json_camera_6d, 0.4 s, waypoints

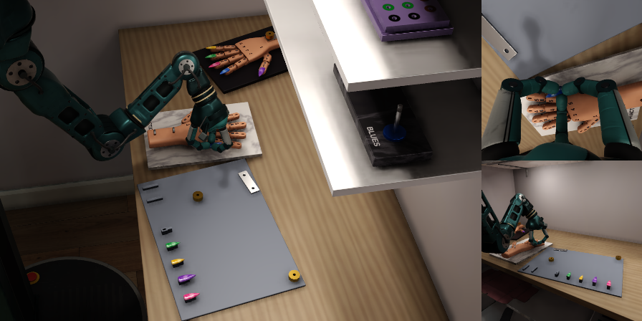R -78 -34 1901, -1 71 71, -79 -44 43, 8, tips 0 -14 136, 8 5 136, -12 7 136. Base. Camera 1389, 0 -70 -72
{"arm": {"position": [-0.078, -0.034, 1.901], "rotation": [-0.610, 0.558, -0.562, -0.792, -0.438, 0.425], "gripper": 0.008, "thumb": [0.000, -0.014, 0.136], "index": [0.008, 0.005, 0.136], "middle": [-0.012, 0.007, 0.136]}, "base": [0.000, 0.000, 0.000]}

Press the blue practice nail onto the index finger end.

{"arm": {"position": [-0.033, -0.109, 1.974], "rotation": [-0.592, 0.571, -0.569, -0.806, -0.421, 0.415], "gripper": 0.005, "thumb": [0.000, -0.013, 0.136], "index": [0.007, 0.005, 0.135], "middle": [-0.009, 0.006, 0.135]}, "base": [0.000, 0.000, 0.000]}
